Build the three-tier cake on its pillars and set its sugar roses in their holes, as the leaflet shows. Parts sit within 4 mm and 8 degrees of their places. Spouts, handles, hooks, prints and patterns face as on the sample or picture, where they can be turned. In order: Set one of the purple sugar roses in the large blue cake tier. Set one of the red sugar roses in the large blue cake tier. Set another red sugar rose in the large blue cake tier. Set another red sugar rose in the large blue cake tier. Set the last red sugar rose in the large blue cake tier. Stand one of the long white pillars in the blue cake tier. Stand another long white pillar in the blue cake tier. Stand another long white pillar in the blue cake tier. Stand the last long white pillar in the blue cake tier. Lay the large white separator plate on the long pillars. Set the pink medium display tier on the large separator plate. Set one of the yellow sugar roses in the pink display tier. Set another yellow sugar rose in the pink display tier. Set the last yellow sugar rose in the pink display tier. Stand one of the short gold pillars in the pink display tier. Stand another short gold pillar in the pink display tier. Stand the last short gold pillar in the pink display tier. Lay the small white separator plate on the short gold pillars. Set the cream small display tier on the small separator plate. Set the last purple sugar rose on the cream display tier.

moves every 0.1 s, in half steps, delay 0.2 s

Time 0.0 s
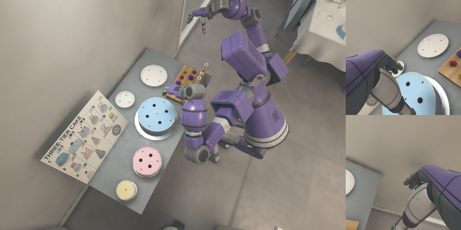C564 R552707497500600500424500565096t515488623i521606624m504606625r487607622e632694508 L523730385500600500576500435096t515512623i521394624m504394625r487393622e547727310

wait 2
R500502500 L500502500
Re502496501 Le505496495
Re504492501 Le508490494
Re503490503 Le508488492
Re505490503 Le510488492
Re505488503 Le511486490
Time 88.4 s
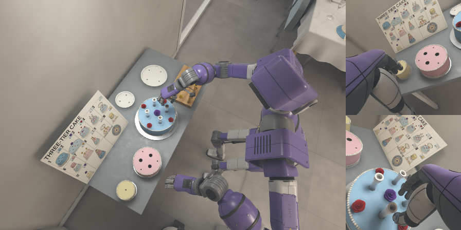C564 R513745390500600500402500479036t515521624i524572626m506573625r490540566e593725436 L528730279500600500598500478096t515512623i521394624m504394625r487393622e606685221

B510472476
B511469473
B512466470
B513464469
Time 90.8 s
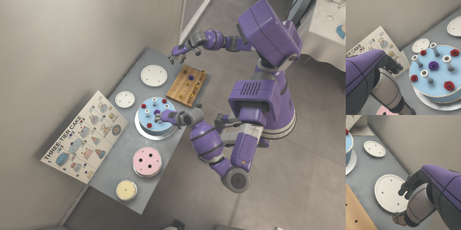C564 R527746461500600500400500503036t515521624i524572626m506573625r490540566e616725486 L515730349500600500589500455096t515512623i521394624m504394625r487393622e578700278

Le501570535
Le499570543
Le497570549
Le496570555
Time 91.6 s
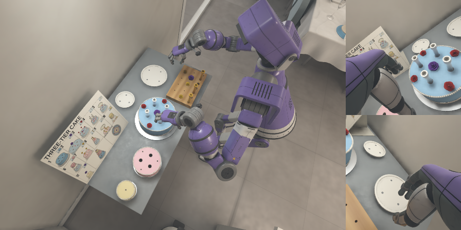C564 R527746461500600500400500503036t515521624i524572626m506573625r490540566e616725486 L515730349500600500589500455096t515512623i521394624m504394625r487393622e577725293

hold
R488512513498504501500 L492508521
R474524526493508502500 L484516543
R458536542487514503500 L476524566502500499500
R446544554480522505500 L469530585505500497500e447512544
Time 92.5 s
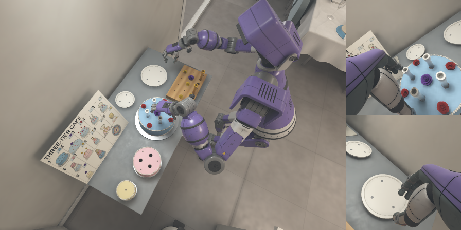C564 R514757473495599484402498521036t515522624i524572626m506573625r490540566e612727482 L507738371502600503589499455096t515512623i521394624m504394625r487393622e563728306

R452568549478526506500 L465538598509500498500
R459572543480524507500 L466536596509500498500
R474560526488516505500 L466538595507500498500
R489548511495508503500 L465540598507500498500
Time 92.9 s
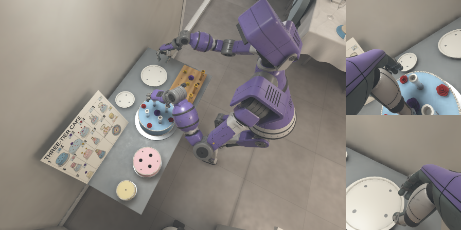C564 R503770484487594469408500539036t515522624i524572626m506573625r490540566e605727477 L500746392505600508590499455096t515512623i521394624m504394625r487393622e555733324

R497526503499504502500 L465540598509500498500
L466540595509500498500
L467542593509500498500
L467546593507500498500
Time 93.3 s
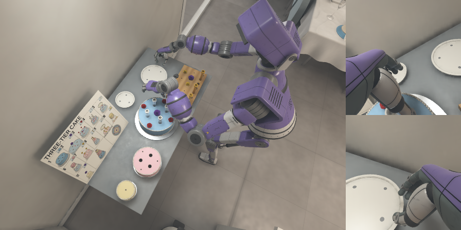C564 R501779486483593466411500545036t515522624i524572626m506573625r490540566e603727475 L493754413507599512589499455096t515512623i521394624m504394625r487393622e552734341

L467550593507500498500
L469552591507500498500e485480571
L471558583506500500500e481472563
L473562571506498500500
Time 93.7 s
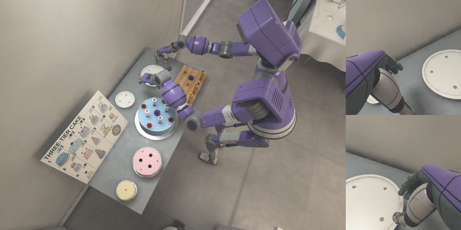C564 R501779486483593467411500545036t515522624i524572626m506573625r490540566e603727475 L486764433510598517589499455096t515512623i521394624m504394625r487393622e548731359

L483558547
L494550521
L498530506502500501500
hold
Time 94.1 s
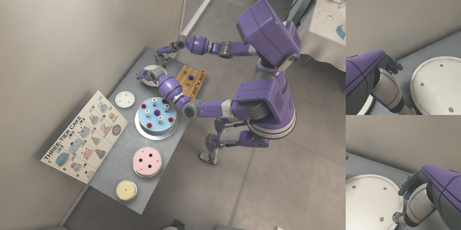C564 R501779486483593467411500545036t515522624i524572626m506573625r490540566e603727475 L481776446511598519589499455096t515512623i521394624m504394625r487393622e547727369

hold
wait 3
Lm500501500
Li498500500m500515500r500508501
Li496500500m500547485r500538496
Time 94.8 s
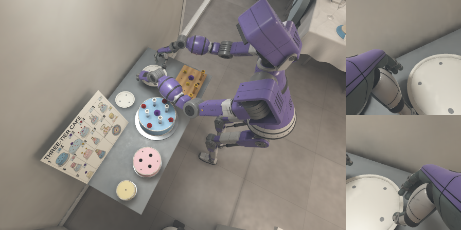C564 R501779486483593467411500545036t515522624i524572626m506573625r490540566e603727475 L481779446510597520589500455096t515512623i521394624m504394625r487393622e547727370

Li495500500m501555465r502563471
Lm502541453r502553450
Li498500500m502517465r503527454
Lr501504473
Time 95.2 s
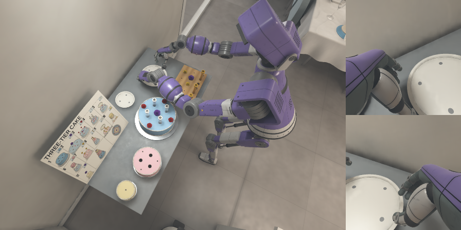C564 R501779486483593467411500545036t515522624i524572626m506573625r490540566e603727475 L481779446510597520589500455076t515512623i517395624m505447601r488448605e547727370

Lm501501495r500500491
Lr500499496
Rt500499500i500502500m500499500 Lm500500499
Rt499492501i498510501m499491496
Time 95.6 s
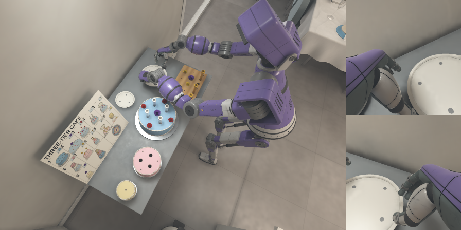C564 R501779486483593467411500545036t515522624i524572626m506573625r490540566e603727475 L481779446510597520589500455072t515512623i515394624m507456575r490460567e547727370

Rt499480501i496521501m499478480
Rt500474500i495527499m500473461
Rt500475498i494521497m501482457
Ri495512497
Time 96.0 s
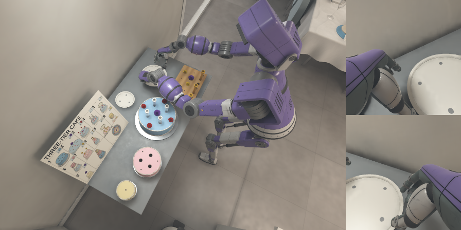C564 R501779486483593467411500545053t515504626i520594627m505550603r490540566e603727475 L481779446510597520589500455072t515512623i515394624m506456574r490460566e547727370

Rm501499491
Rm500500497
hold
R500510500 L502510501
